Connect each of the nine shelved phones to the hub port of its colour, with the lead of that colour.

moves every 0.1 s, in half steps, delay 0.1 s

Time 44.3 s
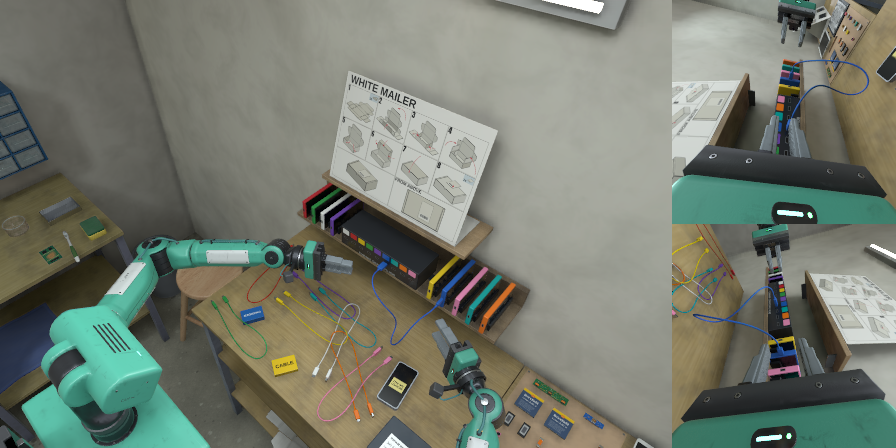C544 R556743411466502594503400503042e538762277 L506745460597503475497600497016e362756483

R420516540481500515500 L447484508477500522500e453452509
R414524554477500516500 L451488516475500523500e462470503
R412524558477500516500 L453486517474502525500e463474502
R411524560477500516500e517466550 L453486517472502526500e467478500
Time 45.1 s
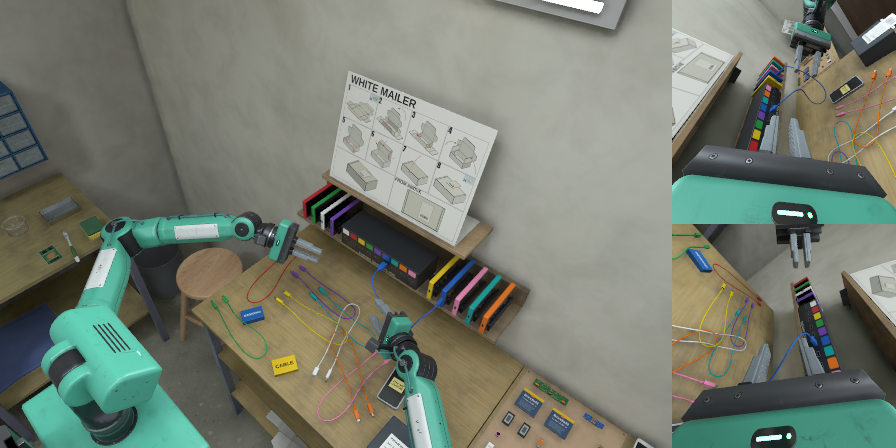C544 R520754434463524590526410535042e543748290 L484739466591526469462583460016e342738485

R412528556475500518500 L454486519472500526500
R411532551475500518500 L453486517472502526500
R411534546477500516500 L453486517474502525500
R410538541477500516500 L453486517474500525500
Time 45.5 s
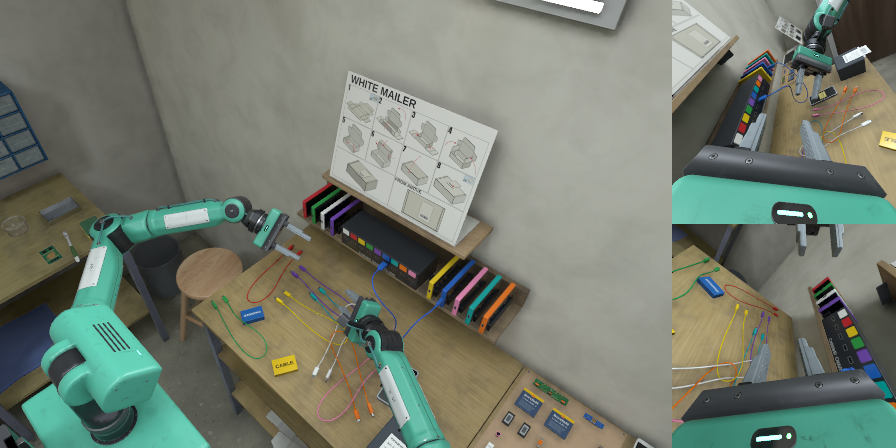C544 R500761446460535585538422550042e544737307 L474736471585536462447564444051e336735484

R407540538475502518500e480444593 L451486516474500525500
R407544536475502518500e473444594 L451486516474500525500
R408544534477500516500e468460594 L454486516472500526500
R408544534477500516500 L454484516472500526500
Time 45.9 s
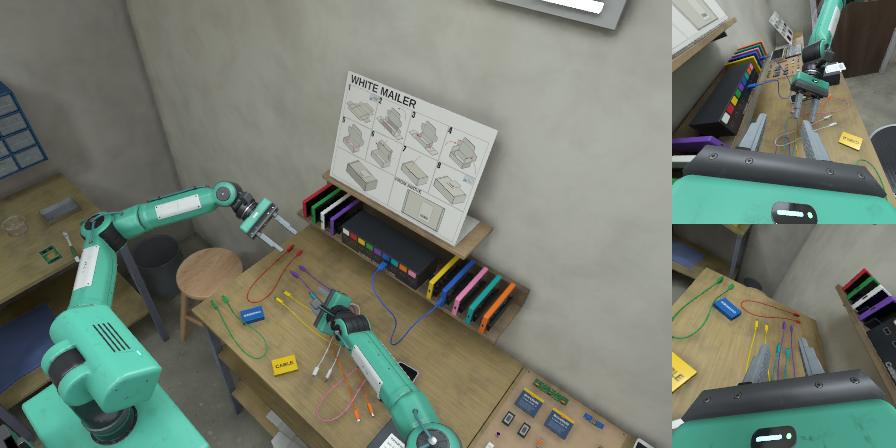C544 R480771456455544578548438563042e540724327 L463733475577543453437540433051e332732483

R408542534477500516500 L454484516474502525500
R407542533477500516500 L456486514475502523500
R410542533478502518500 L459486512477500522500e496486498
R424540539478502518500 L467488509482500519500
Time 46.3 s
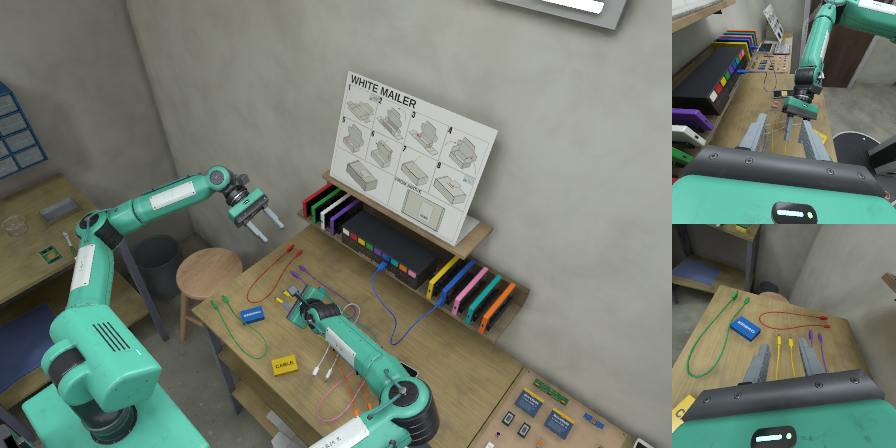C544 R459781464449551569555457572042e531720348 L453731479568546444432513428051e330730483

R439540546477500516500 L477490505487500515500
R467540559477500516500 L490494501
R494536572477502516500
R513534578477502516500 L499498496500500500500
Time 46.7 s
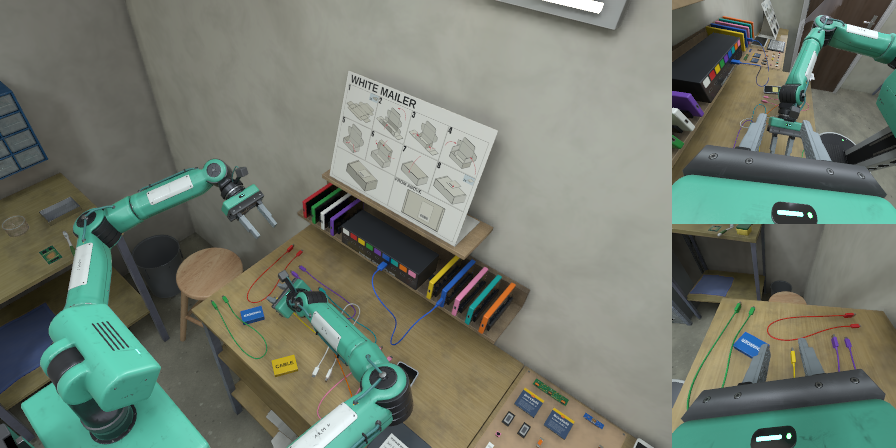C544 R449790477442556560559478577042e522732362 L449729481564547440432500427051e329728482

R526534580480500516500
R526536566484500512500
R521538549488502508500
R513530529494502505500 L500496497
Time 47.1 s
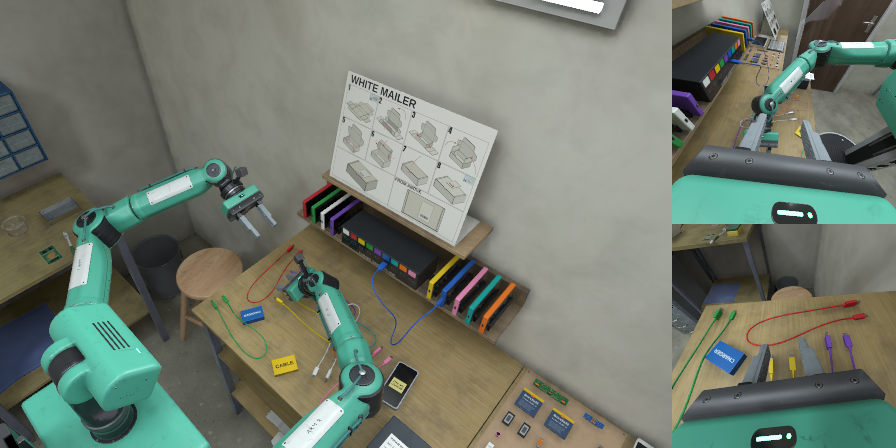C544 R453799493436557551561497580042e509750374 L448729481564547440432500427051e328728482

R505522511497502503500
R501512501
R501502499
hold
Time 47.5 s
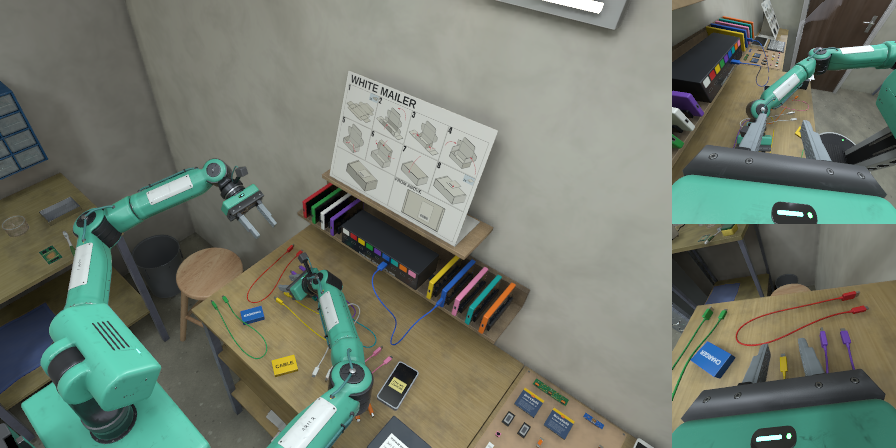C544 R455803496435557550561500579042e503755377 L448729481564547440432500427051e329728482

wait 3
R502496496 L502498496
R504496496 L503498494
hold
hold
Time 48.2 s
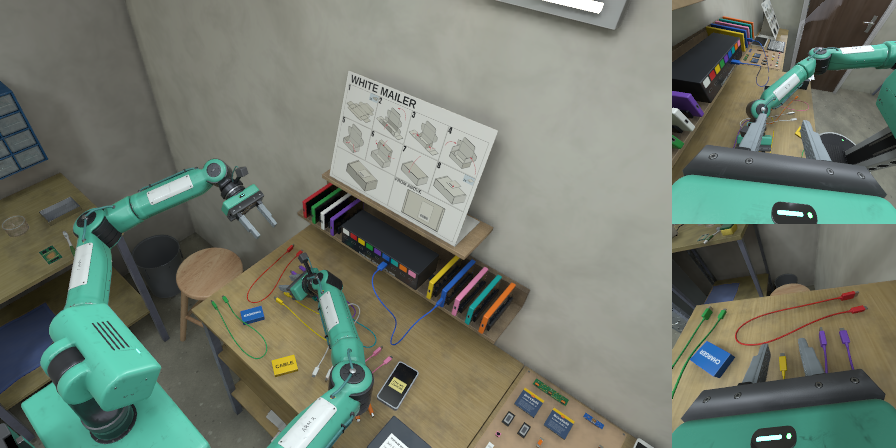C544 R455803496435557550561500579042e504755377 L449729481564547440432500427051e329728482

hold
R500510489500502500476
R500524483 L500498497
R499534482500504500500
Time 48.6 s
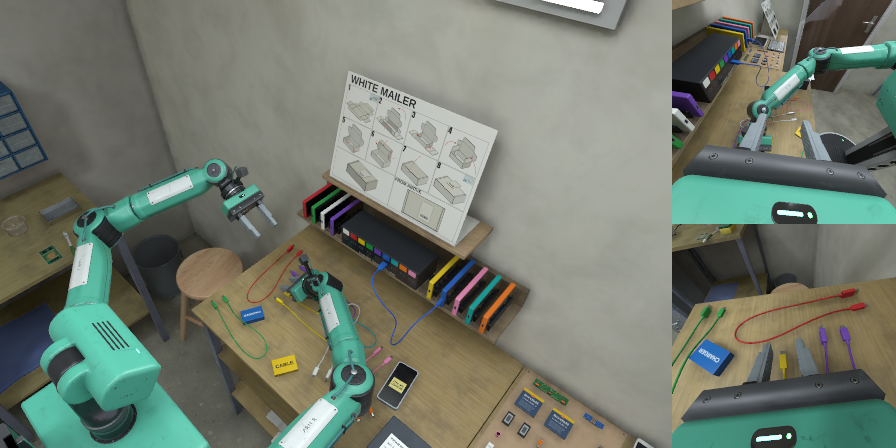C544 R455805495436557551562500578023e504755377 L449729481564547440432500427051e329728482

R499536484
R499530490
R500520494
R499510496
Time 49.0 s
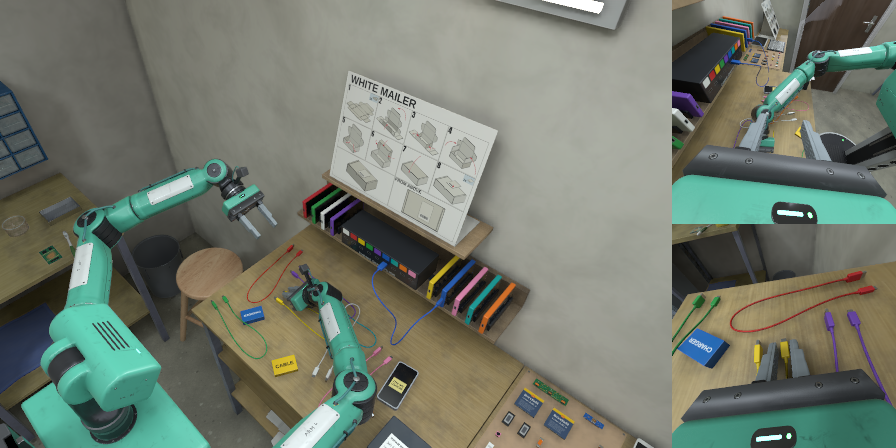C544 R455813493437557552563500577018e505760375 L449729481564547440432500427051e329728482

hold
hold
R500500497500500500482
hold
hold
